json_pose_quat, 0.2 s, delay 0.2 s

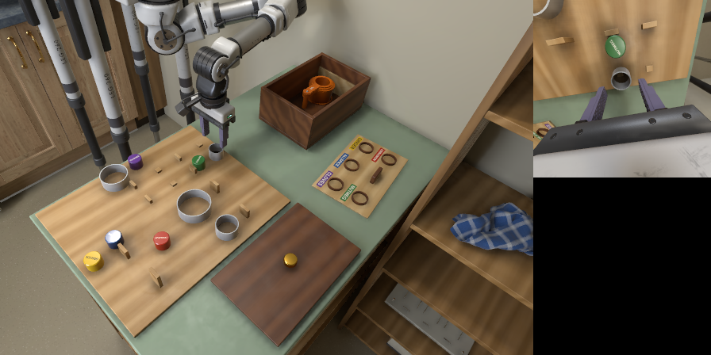R 523 -101 83, -1 0 -100, -100 1 1, 56. Base. Camera 1053 -613 770, -37 54 -76, 78 62 7
{"arm": {"position": [0.523, -0.101, 0.083], "rotation": [0.003, 0.703, -0.711, -0.001], "gripper": 0.056}, "base": [0.000, 0.000, 0.000]}

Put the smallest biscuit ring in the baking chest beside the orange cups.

{"arm": {"position": [0.525, -0.099, 0.067], "rotation": [0.002, 0.703, -0.711, 0.000]}}
